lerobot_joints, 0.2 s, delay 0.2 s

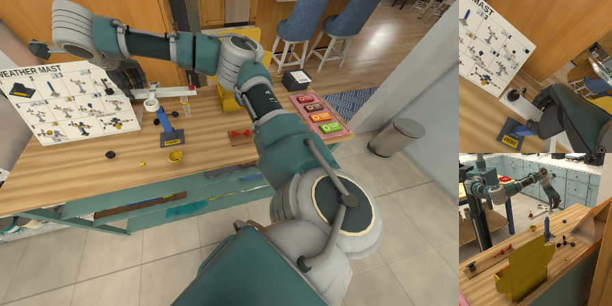R joints 94 31 -81 84 56 -97 78, 660 -129 246, -2 0 -100, 86 -51 -1, 25, tips 15 27 124, 21 66 125, 4 66 125, -12 66 122, -28 63 109. Torso joints 720. Base. Head -44 56. Camera 106 -52 559, 40 -38 -83, -69 -73 0
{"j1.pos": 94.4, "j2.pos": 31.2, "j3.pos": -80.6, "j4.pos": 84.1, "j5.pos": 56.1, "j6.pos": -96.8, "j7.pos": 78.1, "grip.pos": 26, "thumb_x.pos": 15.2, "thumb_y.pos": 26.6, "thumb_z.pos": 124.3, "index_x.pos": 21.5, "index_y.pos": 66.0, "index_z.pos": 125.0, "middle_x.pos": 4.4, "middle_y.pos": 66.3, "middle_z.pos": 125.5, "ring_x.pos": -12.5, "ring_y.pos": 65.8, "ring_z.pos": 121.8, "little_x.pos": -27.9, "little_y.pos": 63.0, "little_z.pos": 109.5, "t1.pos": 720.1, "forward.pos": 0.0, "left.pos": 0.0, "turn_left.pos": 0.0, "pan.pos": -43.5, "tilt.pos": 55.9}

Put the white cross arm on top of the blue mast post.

{"j1.pos": 93.4, "j2.pos": 31.4, "j3.pos": -80.6, "j4.pos": 84.3, "j5.pos": 55.7, "j6.pos": -95.7, "j7.pos": 77.9, "grip.pos": 10, "thumb_x.pos": 14.9, "thumb_y.pos": 51.7, "thumb_z.pos": 116.3, "index_x.pos": 20.8, "index_y.pos": 53.1, "index_z.pos": 121.1, "middle_x.pos": 4.3, "middle_y.pos": 60.0, "middle_z.pos": 123.1, "ring_x.pos": -12.1, "ring_y.pos": 60.9, "ring_z.pos": 120.1, "little_x.pos": -27.8, "little_y.pos": 62.9, "little_z.pos": 109.5, "t1.pos": 720.1, "forward.pos": -0.2, "left.pos": -0.1, "turn_left.pos": 0.0, "pan.pos": -43.4, "tilt.pos": 55.8}
